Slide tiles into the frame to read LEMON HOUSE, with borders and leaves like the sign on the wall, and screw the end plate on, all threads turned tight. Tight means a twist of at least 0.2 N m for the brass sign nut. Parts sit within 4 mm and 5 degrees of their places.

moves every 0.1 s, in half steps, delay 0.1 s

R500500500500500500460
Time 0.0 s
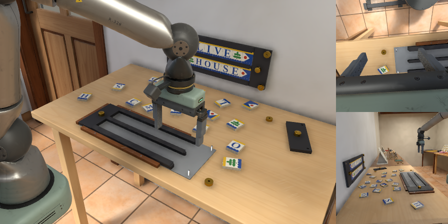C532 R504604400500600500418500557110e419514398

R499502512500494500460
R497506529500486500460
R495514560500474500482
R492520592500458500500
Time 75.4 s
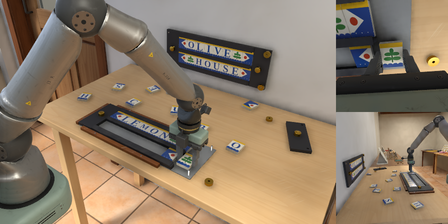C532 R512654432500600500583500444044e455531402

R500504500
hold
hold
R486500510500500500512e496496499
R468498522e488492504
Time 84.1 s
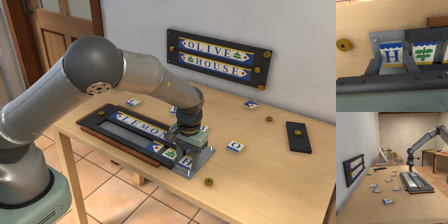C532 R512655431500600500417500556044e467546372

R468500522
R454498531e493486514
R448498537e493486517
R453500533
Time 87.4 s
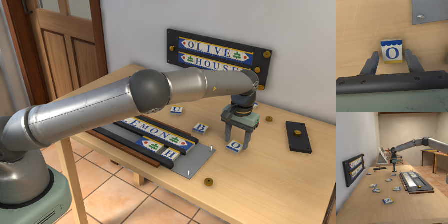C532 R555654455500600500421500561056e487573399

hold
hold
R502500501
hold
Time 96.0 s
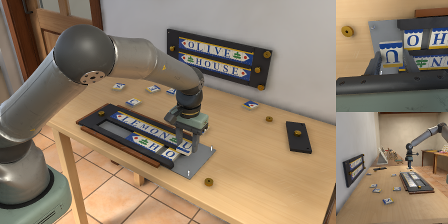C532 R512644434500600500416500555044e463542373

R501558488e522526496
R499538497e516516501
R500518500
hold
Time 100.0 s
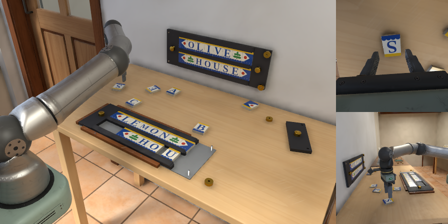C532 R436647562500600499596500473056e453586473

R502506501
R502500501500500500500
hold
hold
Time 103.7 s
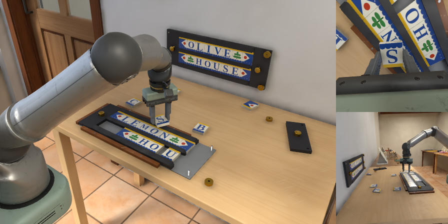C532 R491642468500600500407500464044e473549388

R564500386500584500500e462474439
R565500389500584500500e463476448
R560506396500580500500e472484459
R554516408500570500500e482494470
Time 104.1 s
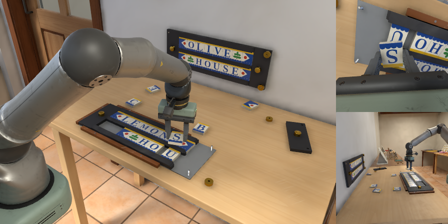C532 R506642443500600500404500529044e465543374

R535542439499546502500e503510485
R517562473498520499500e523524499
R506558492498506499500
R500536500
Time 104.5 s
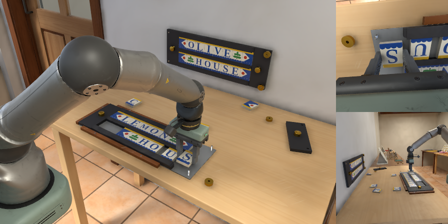C532 R512652431500600500417500556044e465545370

R499516502
hold
R500500500
hold
R499500502500500500512
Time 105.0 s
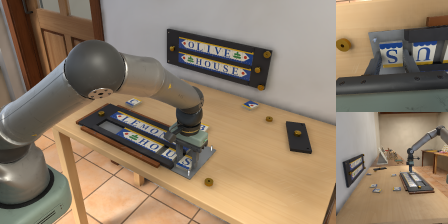C532 R512655432500600500417500556044e467547370

R483500510
R468498522
R454498531
R449500535
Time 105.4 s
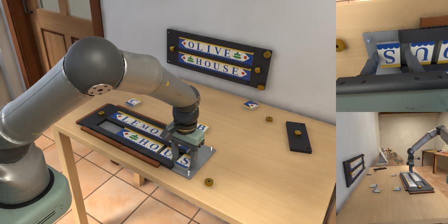C532 R509655434500600500417500556056e467546372

R453500533e493488517
R460500526e496494512
R478500514
hold
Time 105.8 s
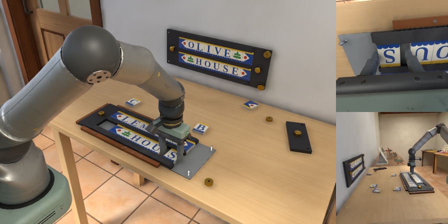C532 R499655441500600500417500556056e465543376

hold
R500482500
R499460504500498500500
R495442521500486500500
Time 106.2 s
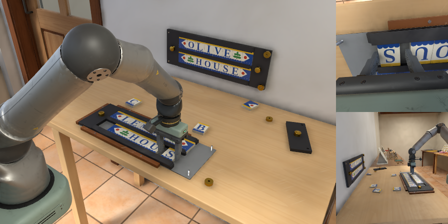C532 R498655441500600500417500556056e464542377

R494436544500468500500
R486456580500444500500e522514525
R480484610500424500500e550538547
R478500626500414500500e560550568
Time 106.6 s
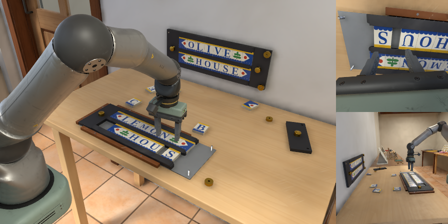C532 R496642452500600500406500533056e463540379

R477500628500412500500e556552580
R477500628500412500500e549554587
R478502626500412500500e540556593
R476502627500412500500e531558599
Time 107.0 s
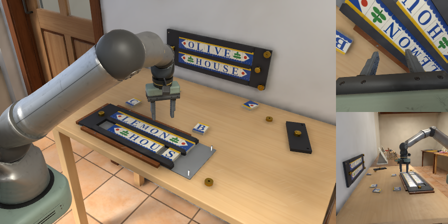C532 R491641480500600500406500467056e476552396

R477500628501412498500e520558604
R477500628503414499500e509556606
R477500625500414500500e499558611
R478500626501412498500
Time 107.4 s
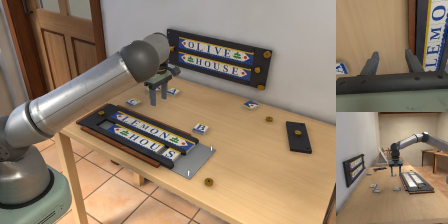C532 R486642508499600500448500415056e480565420

R478500626503412499500
R478500626503412499500
R478502626501414498500
R481510616501422498500e429560616
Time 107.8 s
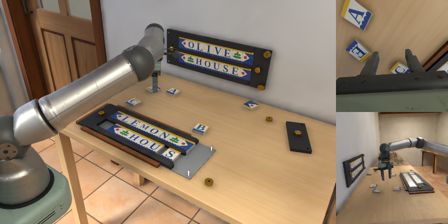C532 R481641537499600500514500401056e474577447

R486520595501434498500
R493532556501460498500
R497536525502482497500
R504522508
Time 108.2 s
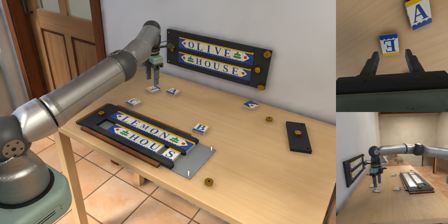C532 R476646557499600499558499419056e459589468

hold
R500500500
hold
R501502498
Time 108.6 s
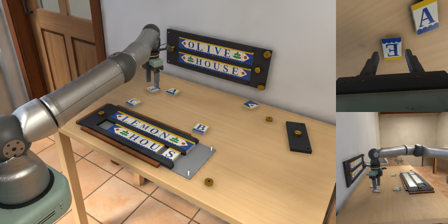C532 R477649558500600500560500420056e459590469

R501514498
R502526501
R502534501
R500530500
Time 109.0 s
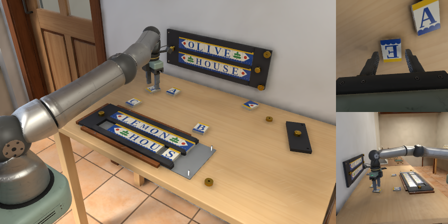C532 R477652558501600500560500420056e459592469

R500518500
hold
hold
hold
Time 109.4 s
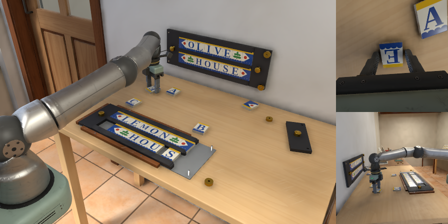C532 R477656558501600500560500420056e460593469

R500500500502500501460
R500500500502500501460
R501500498500500500460
R500500500498500499490
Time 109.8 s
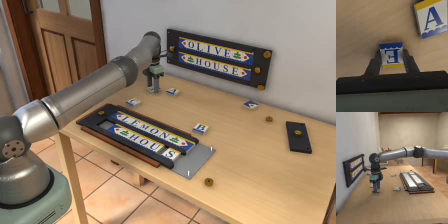C532 R477656558500600501560500420044e460593468

R500490500499500502490
R500476500499500502490
R496454495500500500500
R490430486e512464479
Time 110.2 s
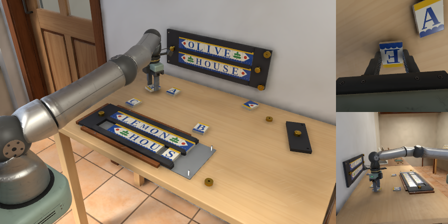C532 R477653557500600500560500420044e459592469

R486434478
R484464474
R486488478
R494496488
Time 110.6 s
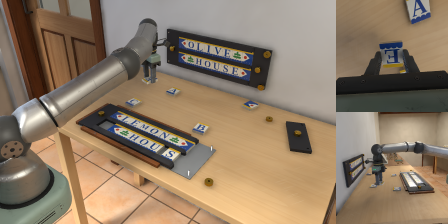C532 R474642553500600500560500420044e463585463

hold
hold
hold
B500497500
B500489500
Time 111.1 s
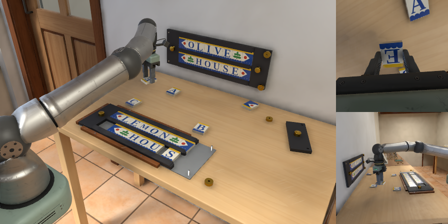C532 R473642552500600500560500420044e464584462

B500478500
B500467500
B501458500
B501449500
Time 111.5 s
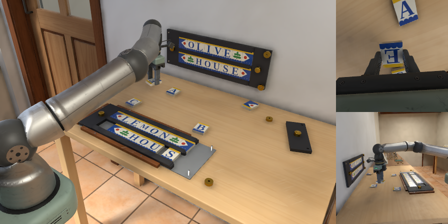C532 R480642547500600500560500420044e471584457

B500443500
B500439499
B501437499
B501437500
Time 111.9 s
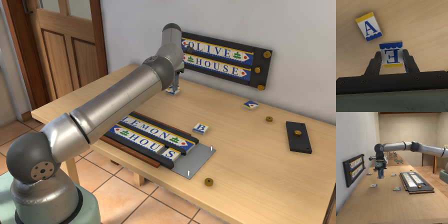C532 R501642533500600500560500420044e492584443

B500439500
B501443500
R499500502 B501449500
B500457500
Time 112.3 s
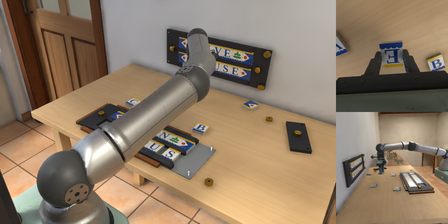C532 R524642518500600500560500420044e515584428

B500466500
B500477500
B500488500
hold
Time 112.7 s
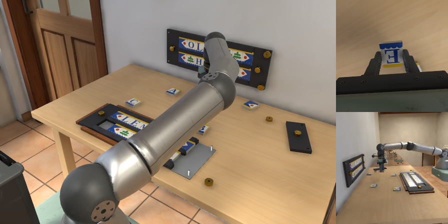C532 R537642509500600500560500420044e528584419

hold
hold
hold
hold
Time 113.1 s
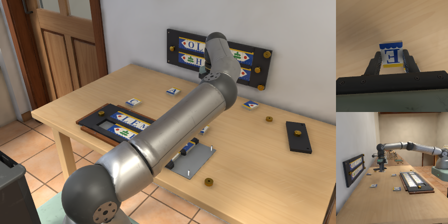C532 R538642508500600500560500420044e529584418

R495500487500516500500
R488500468500534500500
R480498440500560500500
R474498419499584502500e542454422
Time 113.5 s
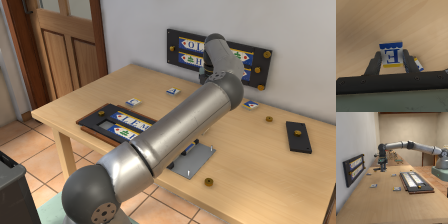C532 R536642503500600500544500410044e531581414

R470498406499596502500e537450414
R468498405499600502500e525440415
R465498403499602502500e511434418
R466498401499602502500e500432422
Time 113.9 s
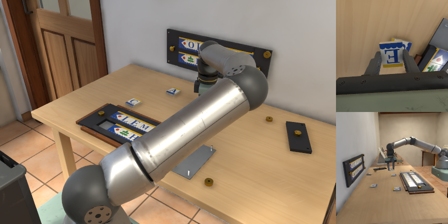C532 R529642483500600500471500404044e539569396

R468500402499604502500e489428424
R468498402499604502500e477424428
R468498402499602502500e466424433
R468498402499602502500e454422437
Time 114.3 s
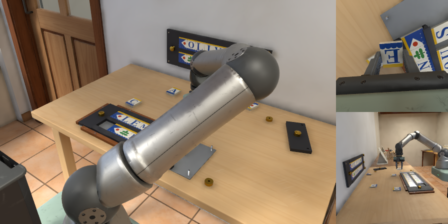C532 R522642461500600501411500454044e537553379

R468498402499602502500e442422440
R468500405499600502500e433426446
R471508415499590502500e434438459
R477518431499574502500e444454476
